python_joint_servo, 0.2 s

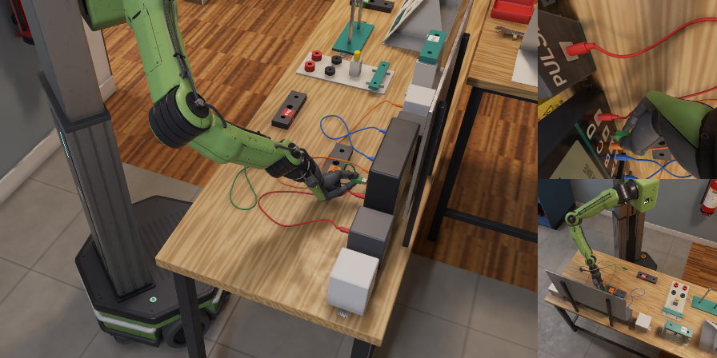R joints -42 66 94 -8 -107, 387 -517 56, 99 -12 -11, -11 6 -99, 1, tips 15 35 124, 17 57 125, 6 45 63, -10 43 56. Torso joints 756. Base. Camera -268 -1274 1042, 35 62 -71, 87 -49 0
arm.servo_j([-0.733, 1.146, 1.649, -0.140, -1.874])
arm.gripper.move(0.001)
arm.move_thumb(0.015, 0.035, 0.124)
arm.move_index(0.017, 0.057, 0.125)
arm.move_middle(0.006, 0.045, 0.063)
arm.move_ring(-0.010, 0.043, 0.056)
torso.move(0.756)
base.move(0.000, 0.000, 0.000)

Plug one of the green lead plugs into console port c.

arm.servo_j([-0.686, 1.087, 1.589, -0.065, -1.916])
arm.gripper.move(0.000)
arm.move_thumb(0.016, 0.048, 0.120)
arm.move_index(0.019, 0.044, 0.120)
arm.move_ring(-0.010, 0.042, 0.056)
